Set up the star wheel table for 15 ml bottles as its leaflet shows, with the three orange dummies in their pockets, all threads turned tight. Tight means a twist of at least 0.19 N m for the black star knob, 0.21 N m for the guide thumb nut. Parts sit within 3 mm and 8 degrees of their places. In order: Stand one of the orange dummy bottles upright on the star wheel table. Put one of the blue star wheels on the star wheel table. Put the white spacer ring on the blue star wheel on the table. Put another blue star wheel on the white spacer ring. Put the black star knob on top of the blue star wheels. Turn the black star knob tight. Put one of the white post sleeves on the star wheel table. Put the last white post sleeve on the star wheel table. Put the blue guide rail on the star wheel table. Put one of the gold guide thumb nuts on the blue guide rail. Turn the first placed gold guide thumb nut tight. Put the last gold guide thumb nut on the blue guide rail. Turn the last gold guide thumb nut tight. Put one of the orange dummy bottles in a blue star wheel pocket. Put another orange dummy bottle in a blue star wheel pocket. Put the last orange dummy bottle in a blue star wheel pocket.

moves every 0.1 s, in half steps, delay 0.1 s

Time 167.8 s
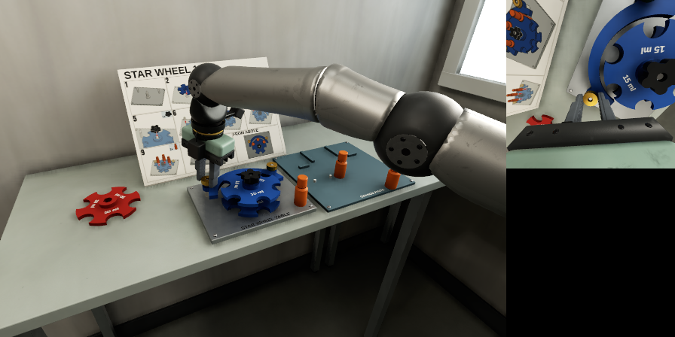C531 R470595394489599509574514434027e546536330

R502498504488618511500
R504500503488612511500
R504500503490588507500
R503498501493562504500
R503498501496534502500
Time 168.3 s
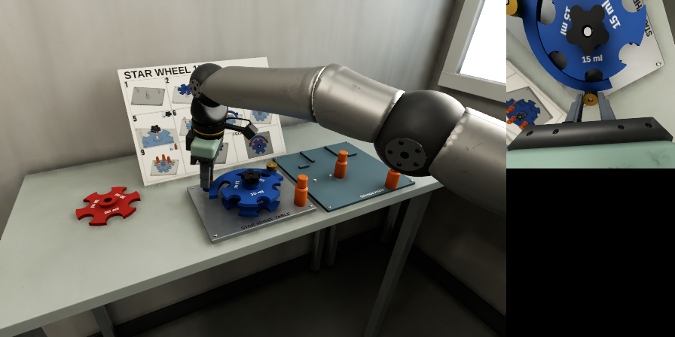C531 R470595394488599509483507402027e546536329

hold
hold
R503498501500500500511
hold
hold
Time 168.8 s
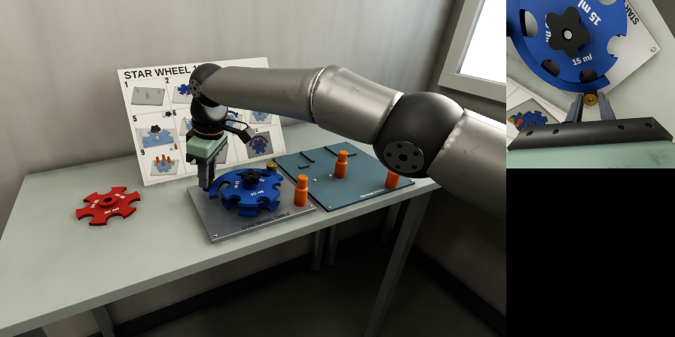C531 R471595394488599509469505405038e546536329

hold
R498500501502498499500
R498500501504480498500
R500500500504456495500
R502500499508424493500
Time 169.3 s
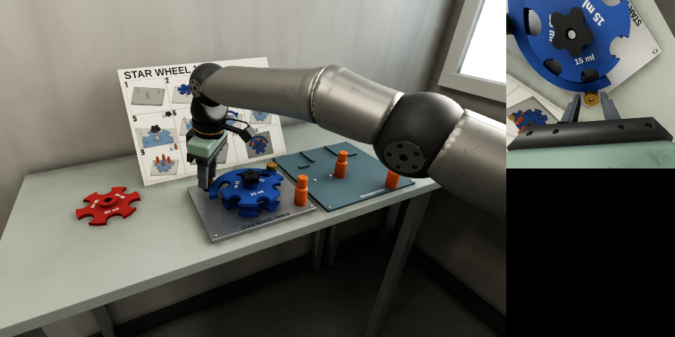C531 R470595394488599509475506403037e546536329

R500502500510398490500
R500500500514388488500e507502510
R501500502515386490500
R500496500513384491500
R500500500512384489500
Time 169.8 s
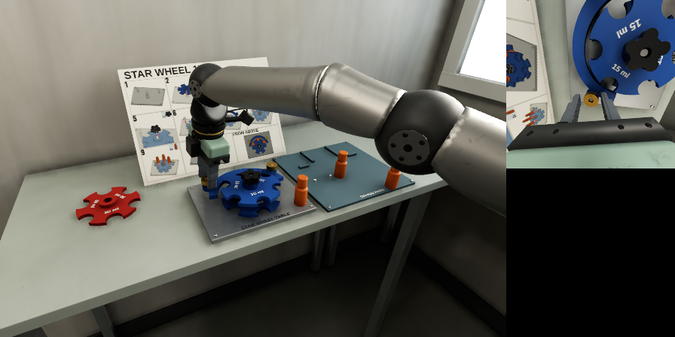C531 R471595394489599510561515422037e547535331

R500502500512384489500
R500500500512386489500
R499500498512386489500
R500502500512384489500
R500498500515384490500
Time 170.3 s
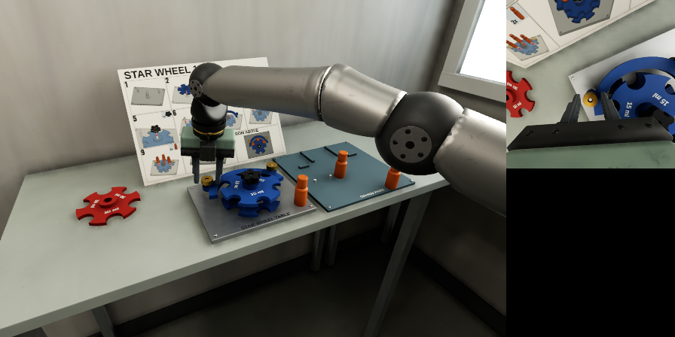C531 R471595394489599509597509521037e548537332

R500500500515386490500
R502498499512386489500
R501500502512386489500
R500502500512384489500
R499500498512384489500
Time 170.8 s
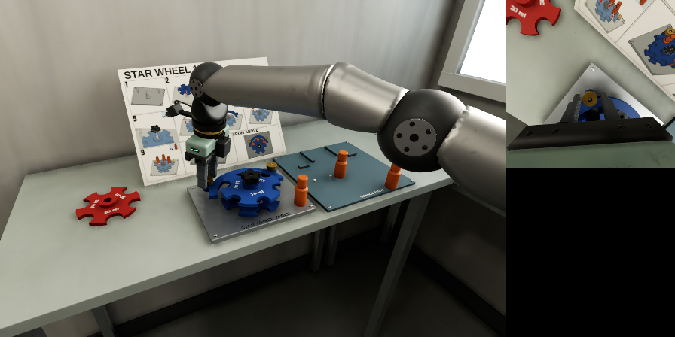C531 R471595394489599509526494596037e549536333

R500502500515386490500
R500500500515386490500
R500498500512384489500
R498502501512384489500
R501500502513386491500
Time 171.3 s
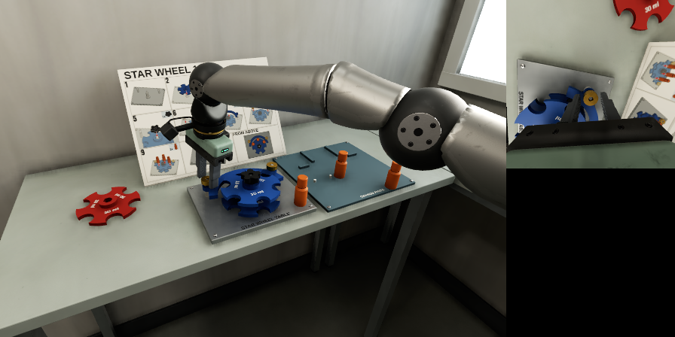C531 R471595394489599509426486566037e549537334

R500496500513390491500
R500500500511412492500
R500502500506440494462
R500498500504470498500
hold
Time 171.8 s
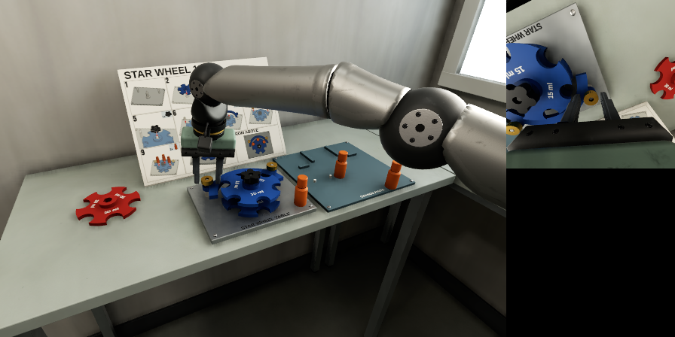C531 R471595394489599509401490487037e550537334

R502502499
R502502499500504500500
R502502499496522502500
R502502499493546504500
R502502499490578507500
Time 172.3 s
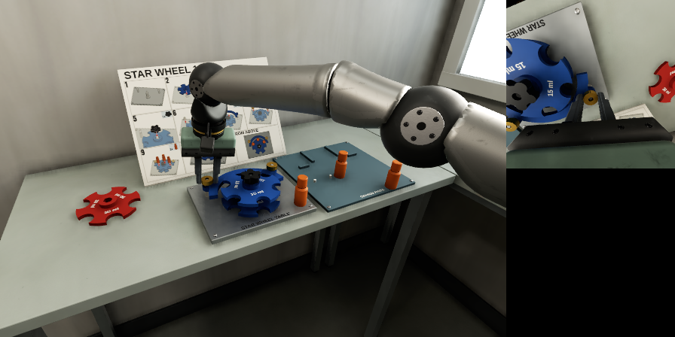C531 R470595394488599510402490482027e550536334

R500502500488604511500
R500502500486614512500
R500502500486616512500
R500502500486618512500
R500502500488616511500
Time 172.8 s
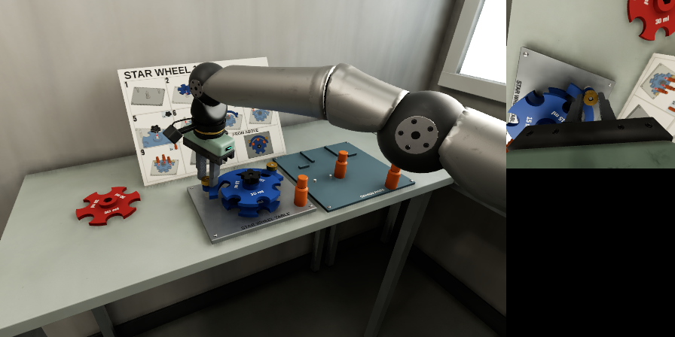C531 R471595394489599509430486570027e549537333

R498502501488616511500
R498502501488616511500
R499502503488614511500
R499502503488614511500
R499502503488616511500
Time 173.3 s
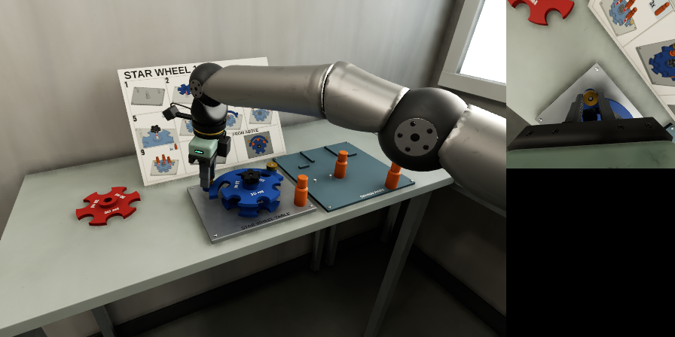C531 R471595394489599509532495595027e548536332

R499500503488616511500
R499500503486616512500
R499500503487616514500
R500498504487616514500
R500498504487616514500
